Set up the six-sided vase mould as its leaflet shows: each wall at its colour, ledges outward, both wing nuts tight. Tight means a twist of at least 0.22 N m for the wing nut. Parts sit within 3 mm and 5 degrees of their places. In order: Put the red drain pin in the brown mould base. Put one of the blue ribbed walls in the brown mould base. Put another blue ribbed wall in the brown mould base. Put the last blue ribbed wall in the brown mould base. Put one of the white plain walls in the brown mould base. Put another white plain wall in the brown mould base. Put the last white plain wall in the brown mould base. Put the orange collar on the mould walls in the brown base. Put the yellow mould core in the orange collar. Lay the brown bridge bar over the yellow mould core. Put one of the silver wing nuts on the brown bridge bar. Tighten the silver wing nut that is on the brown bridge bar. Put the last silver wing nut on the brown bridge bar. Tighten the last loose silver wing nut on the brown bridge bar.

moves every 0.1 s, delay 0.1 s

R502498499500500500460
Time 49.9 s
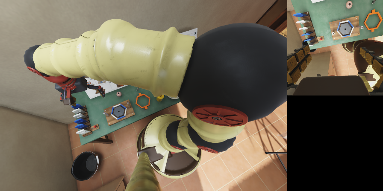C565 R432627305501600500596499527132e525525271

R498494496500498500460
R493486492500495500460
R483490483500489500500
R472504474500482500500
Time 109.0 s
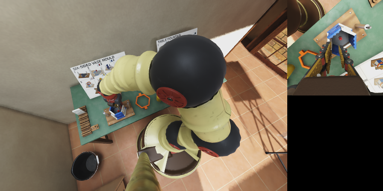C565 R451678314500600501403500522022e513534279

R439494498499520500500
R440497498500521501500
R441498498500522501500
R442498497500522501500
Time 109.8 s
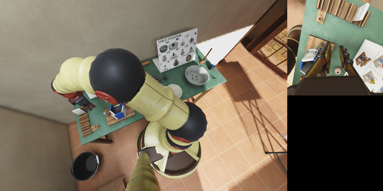C565 R403675312501600500430500572022e483548284

R442504498500519501500
R446513498500517501500
R454523498500514502500
R471528498500510502500
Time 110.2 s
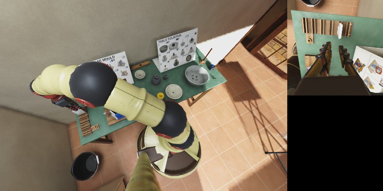C565 R381679312502600500451501587022e467561286

R487525500500507502500
R499514500
hold
hold
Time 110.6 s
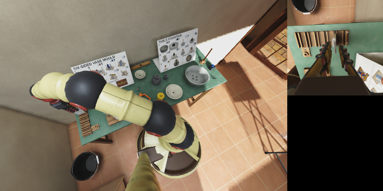C565 R376688312501600500458501591022e464565287

hold
hold
R500510499
R501520499
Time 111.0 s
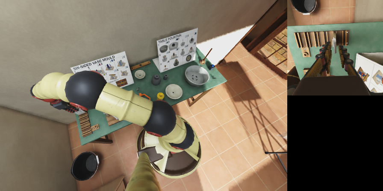C565 R375688312500600500458500591022e463566287

R502526498
R501521499
R501512499
hold
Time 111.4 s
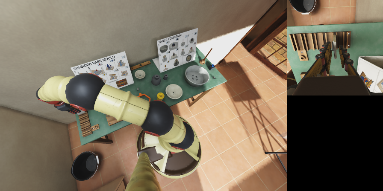C565 R375698311500600500458500591022e460571288

hold
R502498499500500500479
hold
hold
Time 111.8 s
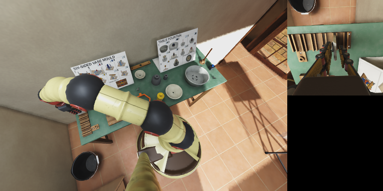C565 R375698311500600500458500591022e460571288

hold
hold
hold
hold
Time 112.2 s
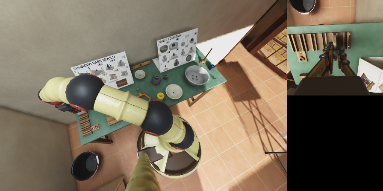C565 R375698311500600500458500591008e460571288

hold
hold
hold
R502485499500503500500
R503471500500508500500
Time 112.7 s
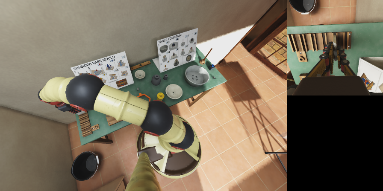C565 R375697311500600500459500591007e461570287

R506454500500521501500
R512448501500535500500
R519448503500544500500
R525455505500546499500
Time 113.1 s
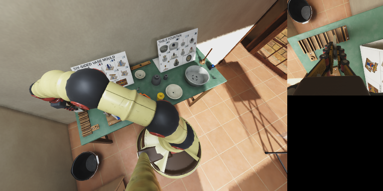C565 R379679312499600500499500600007e469559286

R529463506499547499500
R532469507499547499500
R535474507499547499500
R537479507500547499500
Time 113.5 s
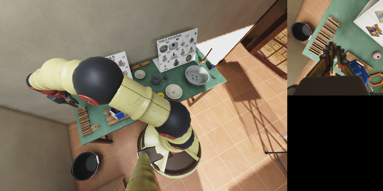C565 R391667315500600500560500580007e480549285

R537482507500547500500
R537485507500547500500
R539487508499547499500
R540489508499546499500
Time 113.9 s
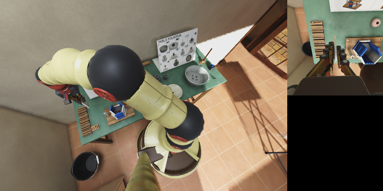C565 R403662318499600501594500535007e489543285

R540491508500546499500
R541492508500547499500
R543494508500547499500
R545495509499547500500
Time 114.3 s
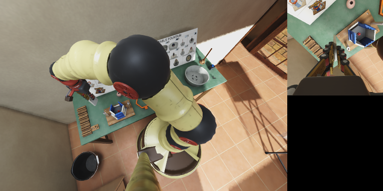C565 R421659322500600500593500464007e503536283

R548496510500546500500
R549498510500545499500
R547508509500539499500
R539521508500531499500
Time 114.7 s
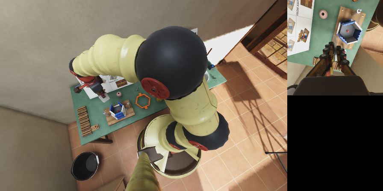C565 R439659326500600500556500417007e514532281

R524539505500518499500
R509551502
R501556499
R500552499
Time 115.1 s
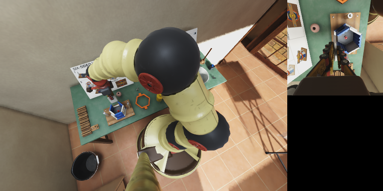C565 R444678328501600499542499409007e508537287

R502539499
R502525499
R501510499
hold
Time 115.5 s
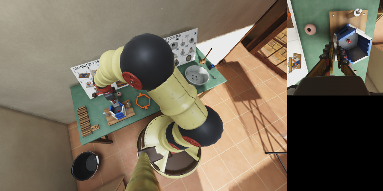C565 R445690327501600499542499409007e503542290

hold
R501499499
R501500497
R502500495
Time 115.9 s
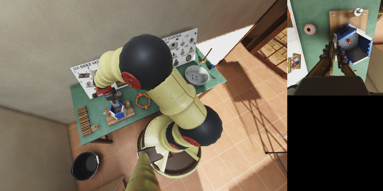C565 R445690327501600500542499409007e502542290

R502500494
R502501494500501501500
R502503495
R502504496
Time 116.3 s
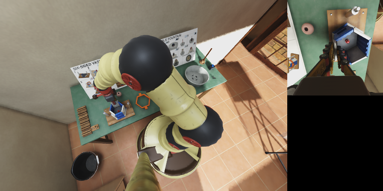C565 R445692325500600500541500409007e502542290

R502504498
R502504499
R501504499
R501505499
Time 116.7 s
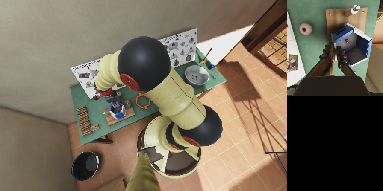C565 R445694325500600500542500409007e501543290

R501505499
R501505499
hold
R502502499
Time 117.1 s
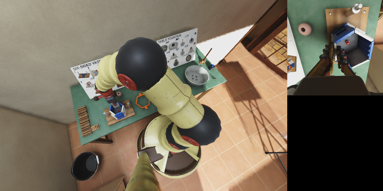C565 R445696325500600500542500409007e500544291

hold
hold
R501498500
hold
hold
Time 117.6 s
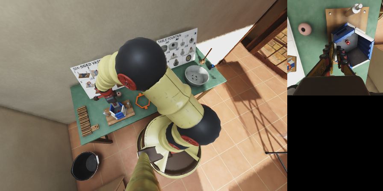C565 R445696325500600499542499409007e500544291

hold
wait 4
R501498499500500500514
hold
hold
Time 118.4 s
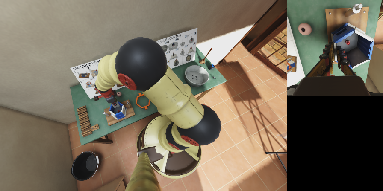C565 R445696325500600499542499409007e500544291

hold
hold
hold
hold
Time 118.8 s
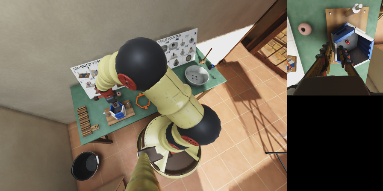C565 R445696325500600499542499409022e500544291

hold
hold
R502488499
R503477499500499500540
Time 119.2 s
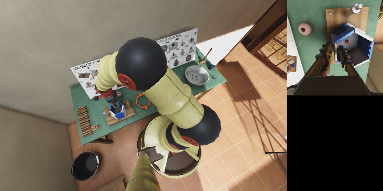C565 R445695325501600499542499409022e501543290

R510465501501495501540
R519462503500491500540
R532469508500487500540
R543482511500484499540
